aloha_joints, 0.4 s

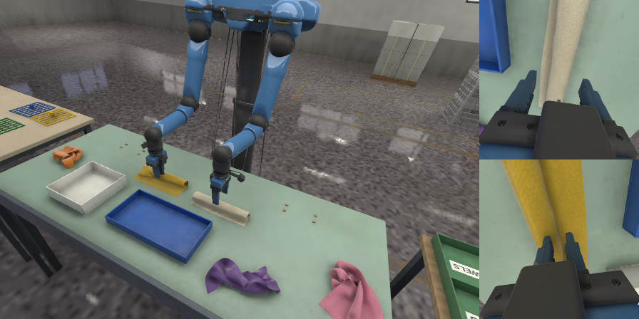R joints -4 14 76 0 -90 -86, 521 -181 53, 0 0 -100, 100 0 0, 22. L joints -5 16 79 0 -95 -85, 535 177 84, 0 0 -100, -100 1 0, 70. Torso joints 790. Base. Camera 1198 520 824, -75 -31 -58, -42 90 8
[-0.087, 0.286, 1.373, -0.002, -1.660, -1.491, 0.74, -0.075, 0.247, 1.332, 0.005, -1.577, -1.495, 0.23, 0.790, 0.000, 0.000, 0.000]

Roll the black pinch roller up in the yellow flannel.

[-0.088, 0.287, 1.371, -0.002, -1.660, -1.490, 0.74, -0.072, 0.273, 1.288, 0.004, -1.556, -1.498, 0.23, 0.789, 0.000, 0.000, 0.000]
